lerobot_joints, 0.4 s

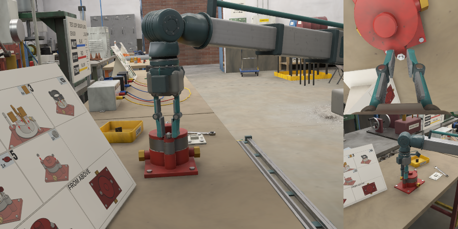R joints -29 98 199 199 0 -98 -39, 792 417 100, 0 0 -100, -93 36 0, 21. Torso joints 522. Base. Camera 829 1253 302, -5 -98 -20, -100 7 -5
{"j1.pos": -29.3, "j2.pos": 97.7, "j3.pos": 199.2, "j4.pos": 199.2, "j5.pos": -0.1, "j6.pos": -97.6, "j7.pos": -39.4, "grip.pos": 22, "t1.pos": 522.3, "forward.pos": 0.0, "left.pos": 0.0, "turn_left.pos": 0.0}

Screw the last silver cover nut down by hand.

{"j1.pos": -29.3, "j2.pos": 97.7, "j3.pos": 199.1, "j4.pos": 199.1, "j5.pos": 0.1, "j6.pos": -97.6, "j7.pos": -100.6, "grip.pos": 22, "t1.pos": 522.3, "forward.pos": 0.0, "left.pos": -0.1, "turn_left.pos": 0.0}
